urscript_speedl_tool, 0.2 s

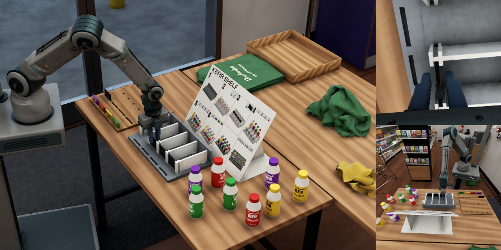R -138 1390 1880, 0 100 0, 85 0 52, 20. Base. Camera 1438, 0 58 82, 100 0 0

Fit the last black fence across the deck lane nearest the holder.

speedl(in_tool([0.118, 0.001, -0.134, 0.00, 0.00, 0.00]), a=5)
rq_move(209)
set_base([0.000, 0.000, 0.00])
